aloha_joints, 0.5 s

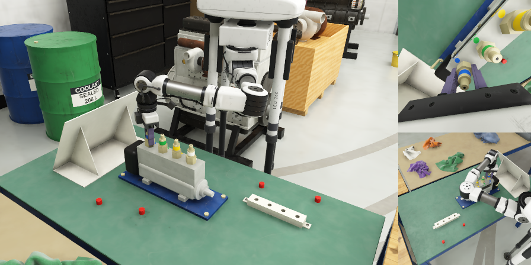R joints -23 92 82 109 86 97 144, 644 -242 184, -1 0 -100, 77 64 0, 32. Torso joints 666. Base. Camera 1612 250 809, -83 -26 -48, -30 95 1
[-0.409, 1.600, 1.433, 1.900, 1.493, 1.693, 2.518, 0.29, 0.666, 0.000, 0.000, 0.000]

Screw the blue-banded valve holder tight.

[-0.409, 1.600, 1.436, 1.900, 1.493, 1.689, 2.465, 0.40, 0.666, 0.000, 0.000, 0.000]
